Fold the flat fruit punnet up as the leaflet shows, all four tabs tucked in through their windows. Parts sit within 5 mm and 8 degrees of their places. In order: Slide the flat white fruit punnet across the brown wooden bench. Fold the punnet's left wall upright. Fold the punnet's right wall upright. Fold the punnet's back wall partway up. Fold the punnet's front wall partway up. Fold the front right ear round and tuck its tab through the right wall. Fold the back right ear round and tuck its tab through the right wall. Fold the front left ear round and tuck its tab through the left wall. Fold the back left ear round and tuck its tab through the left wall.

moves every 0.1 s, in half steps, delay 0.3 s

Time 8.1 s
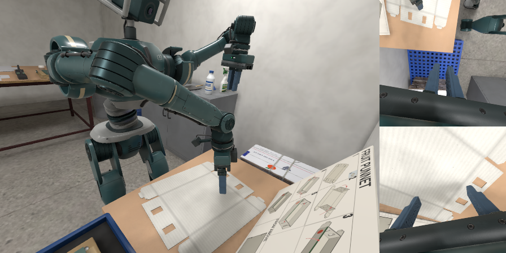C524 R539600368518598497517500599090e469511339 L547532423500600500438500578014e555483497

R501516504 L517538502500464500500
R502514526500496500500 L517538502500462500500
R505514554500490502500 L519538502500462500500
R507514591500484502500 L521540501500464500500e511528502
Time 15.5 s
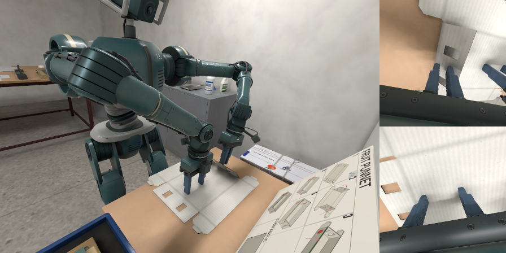C524 R516609370501600499570500571060e464514333 L545602396482597483430476433013e569520472

L499512496
hold
hold
hold
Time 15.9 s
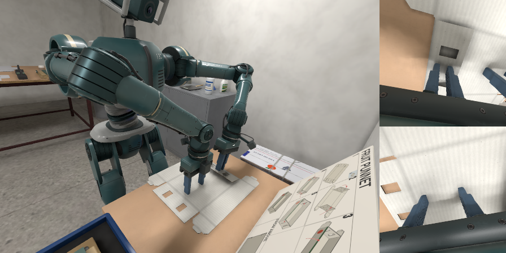C524 R516609370501600499570500571060e464514333 L543606394485598486429479433014e569521468

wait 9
L502500500
L507484504
L513468509
L520458516500500498500
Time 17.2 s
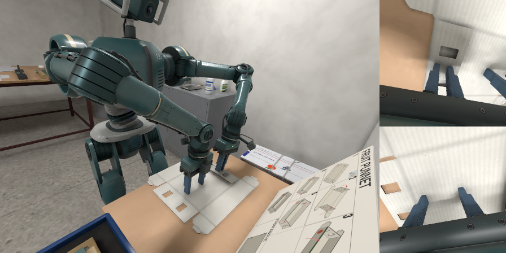C524 R516609370501600499570500571060e464514333 L543606394485598486429479433014e569521468

L523460519503500497500e499472523
L524464521507500494500
L524466521510500491500
L520462516512500489500
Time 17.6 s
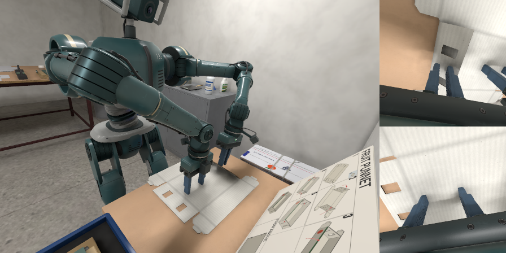C524 R516609370501600499570500571060e464514333 L546598397486598486429480433014e569517473

L514460509511500487500
L507472504508500492500
L502490501
hold
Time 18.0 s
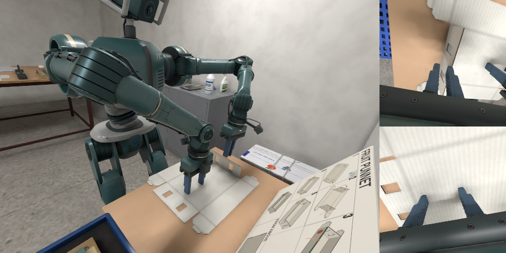C524 R516609370501600499570500571060e464514333 L550590401494600493428491431014e568511474

hold
hold
hold
L501504498
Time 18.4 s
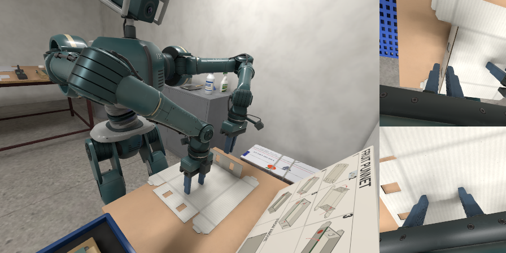C524 R516609370501600499570500572060e464514333 L550589401495600495428493431014e568511473

hold
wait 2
R501506504 L491500490501500498540
R500492500502498501460 L478500476503500497540
R491478488500500502460 L467498467503500497540
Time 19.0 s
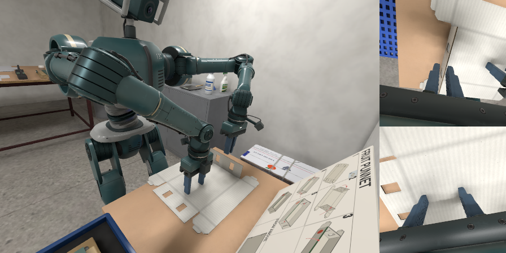C524 R516609370501600499570500572060e464514333 L550589401495600495428493431014e568511473

R476466475498502500460 L461500464503500497540
R458470461498502500464 L458506463503500497540e491492438
R447478449 L461512464503500497540
R441488442499500502500 L470520470503500495540
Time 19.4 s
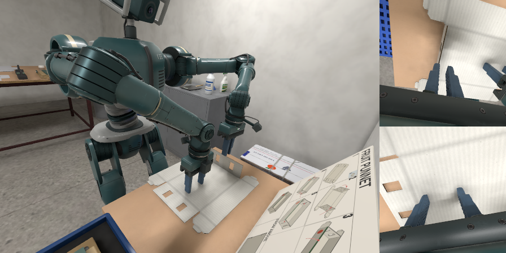C524 R515607369500600500570500572051e463513332 L546589397496600497428495431014e568510467

R440494440499500502500 L479530480503500495539
R440500440499502502500 L490548492
R441506442 L498560499
R449516450499502502500 L500562500
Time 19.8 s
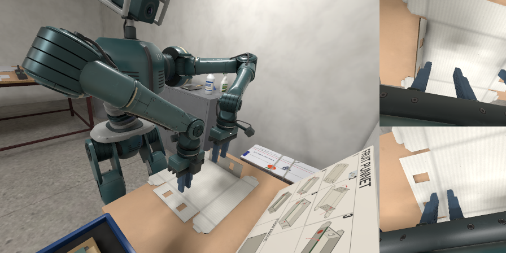C524 R504602358499600499570502571015e448507323 L538592389500600500428500431052e566510453

R460522462e458522481 L500554500
R479528480e479528489 L500544500
R492528492e495522495 L500534500
R500526498e511516502 L500524502
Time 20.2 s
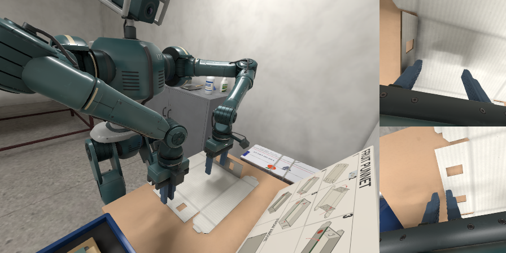C524 R493604347498600498571503570015e437508318 L537603388500600500428500431078e565517449

R500522500e506514501 L502522501
R502514500
L502522501500500502500
hold
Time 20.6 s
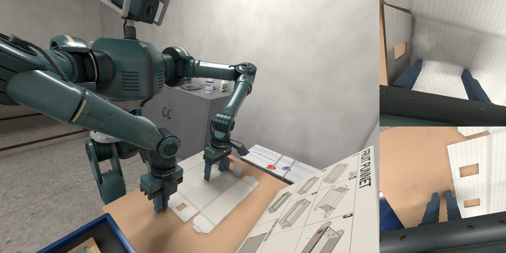C524 R491608345498600498571503570015e436511317 L537608388501600500428500431077e565519449

hold
R510506508499502502500
R516504515
R516504517500502500500
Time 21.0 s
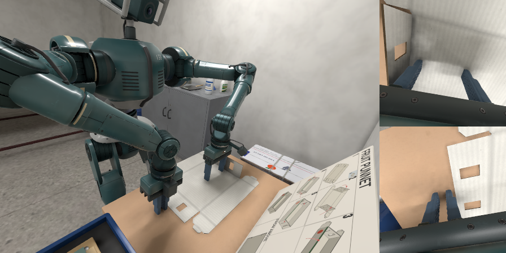C524 R491609346498600498571503570014e436512317 L537608388501600500428500431077e565519449

R511502510
R508498506
R508494506
R508488506
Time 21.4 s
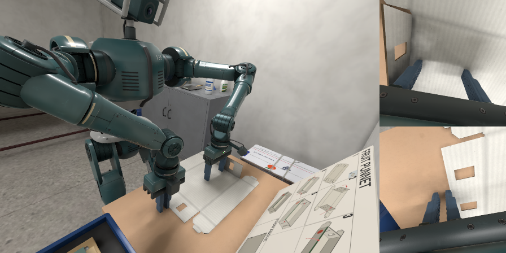C524 R492609347497600497572505569013e439512318 L537608388501600500428501431077e565519449

R510482508
R511476510503500497500
R513474511505500495500
R513474513507498494500
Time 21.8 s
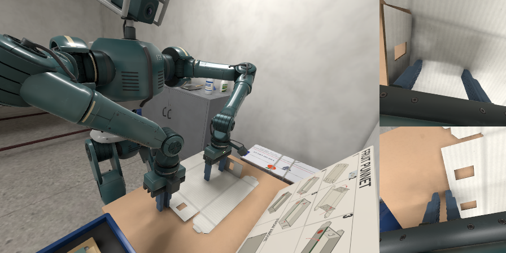C524 R492608347497600496572505569013e439512318 L537608388501600500428501431077e565519449

R516476515507498494500
R518478516507500494500
R521482518508500492500
R526486523513500487500
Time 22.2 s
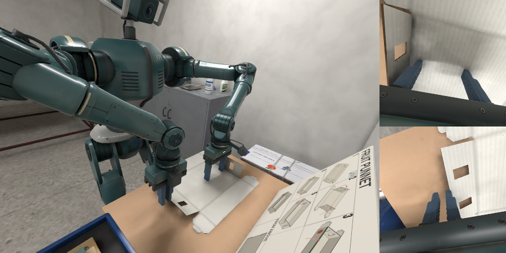C524 R494602349499600499572501570013e437509318 L537608388501600500428501431077e565519449

R532492529517500484500
R539502536520500481500
R541508535520500481500
R539510534515500484500
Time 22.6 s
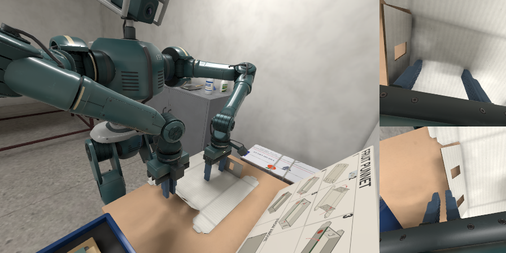C524 R497598353507600506571491569014e435509317 L537608388501600500428500431077e565519449

R537512532508500492500e524510507
R534518531503500497500
R531526527
R525530521
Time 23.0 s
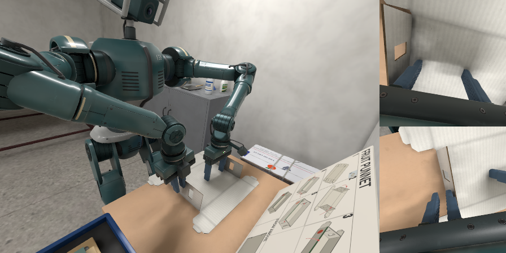C524 R505600360517597516570476568014e437513317 L537608388501600500428500431077e565519449

R520528516499500502500
R514524509497500503500
R510520506497500503500
R504514501
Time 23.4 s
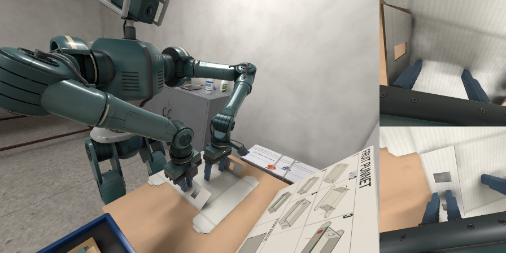C524 R510605365517597516570477568014e444517320 L537608388501600500428501431077e565519449

R502504500
R496484493500500502500
R489468488
R483458481499500502500
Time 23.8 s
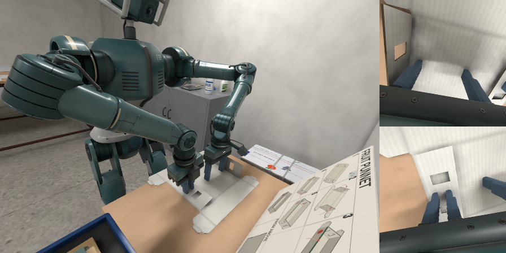C524 R511607366516598515570479568015e447518321 L537608388501600500428500431077e565519449

R481460480497500503500
R482462478493500506500
R480466478492500510500
R485462481491500513500
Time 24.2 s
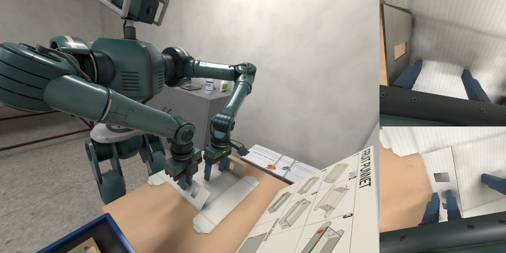C524 R508599363514598513570481568015e442513319 L537608388501600500428500431077e565519449

R491460488489500513500e509460510
R497474495492500508500
R500492498
hold
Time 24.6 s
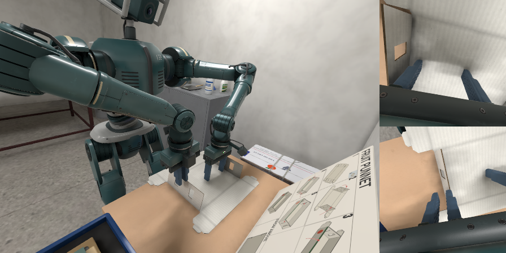C524 R504591359507600506571490569015e441506320 L537608388501600500428500431077e565519449

R501502498500500502500
hold
hold
hold
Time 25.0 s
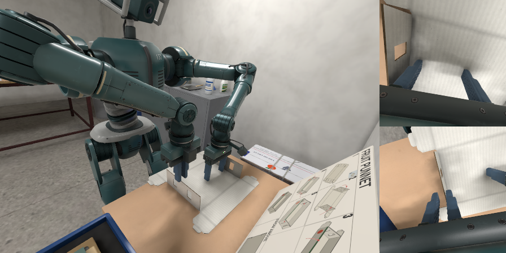C524 R504590359505600505572493569015e442504321 L537608388501600500428500431077e565519448

hold
R503504497
R505504497
hold
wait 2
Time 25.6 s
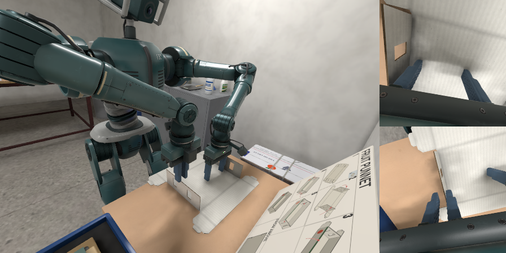C524 R504590359505600505572493569015e442504321 L537608388501600500428500431077e565519448

R505496486500516500500
R509490475500530500500
R516486465500538502500
R522486462500538502500
R528488462500538502500
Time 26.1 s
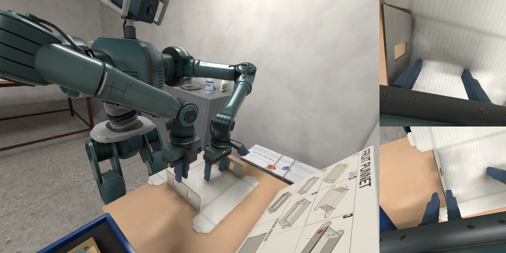C524 R505589357505600504576493564015e441504320 L537608388501600500428500431077e565519448

R530490464500538500500
R535494467500538500500
R538496468500538502500
R541498472500538502500e528500514
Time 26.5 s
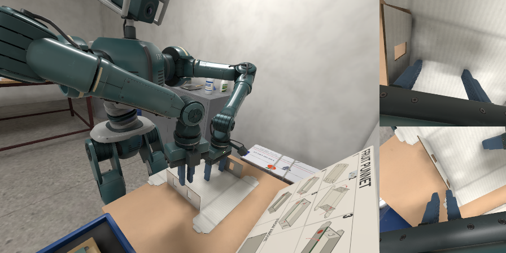C524 R508587351505600503590494544015e441503321 L537608388501600500428500431077e565519448

R543502475500538500500e530502515
R543504475500538500500e530504515
R542508478500538502500
R542510480500536500500
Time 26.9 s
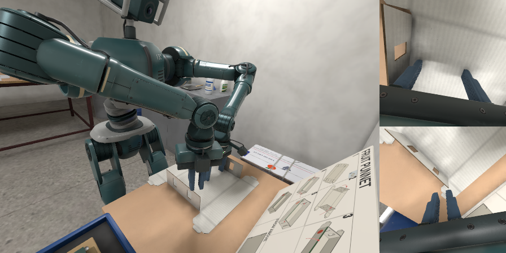C524 R517585344505600502599495514015e447504323 L537608388501600500428500431077e565519448

R543514482500536500500
R543518482500538500500
R541522484500538502500
R540526486500538502500
